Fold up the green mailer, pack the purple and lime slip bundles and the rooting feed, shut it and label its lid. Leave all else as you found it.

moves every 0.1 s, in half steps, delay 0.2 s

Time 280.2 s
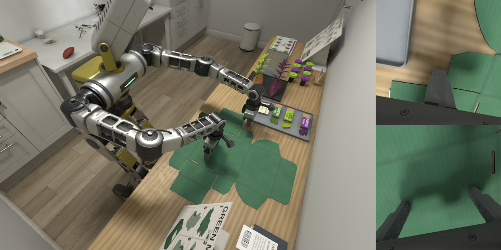C549 R534695378500600500449500414100e475627340 L587695418509599495449500414000e525634464

hold
hold
L494504490
L487502480
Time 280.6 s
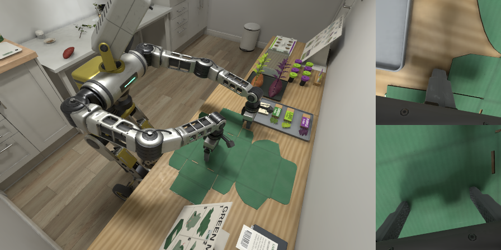C549 R534695378500600500449500414100e475627340 L587696418509599494450500414000e525634464

L488494482
L493484488
L490466483499500502500
L486454475
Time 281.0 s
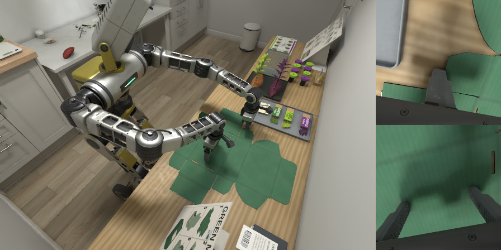C549 R534695378500600500449500414100e475627340 L586693416510599496450501413000e525633465

L477448462e502472494
L471452448e498470487
L464464436
L460484430497502503500
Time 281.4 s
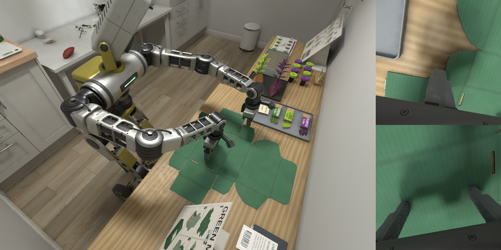C549 R534695378501600500449500414100e475627340 L583682411510599496451501413000e526627463

L463502433490502506500
L466520438482502512500
L473542449477502514500
L483556464477504514500
